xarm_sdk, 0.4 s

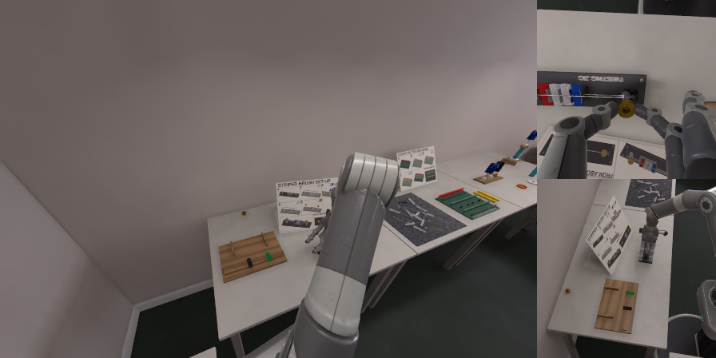R 401 -424 101, 0 0 -100, 14 99 0, 23, tips 0 -25 175, 30 103 173, 0 22 177, -30 108 171. Camera 18 115 850, 75 -38 -55, -45 -89 0
arm.set_servo_cartesian([400.9, -424.4, 101.4, 179.7, 0.1, 171.9])
arm.set_gripper_position(131)
arm.move_thumb(0.0, -24.9, 175.1)
arm.move_index(30.3, 103.0, 173.4)
arm.move_middle(0.0, 21.8, 177.2)
arm.move_ring(-30.3, 107.7, 170.5)

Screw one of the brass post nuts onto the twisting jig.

arm.set_servo_cartesian([399.1, -425.9, 98.2, 180.2, 0.0, 172.4])
arm.set_gripper_position(47)
arm.move_thumb(0.0, -14.6, 171.5)
arm.move_index(30.3, 108.4, 169.6)
arm.move_middle(0.0, 6.3, 171.2)
arm.move_ring(-30.3, 107.3, 170.7)
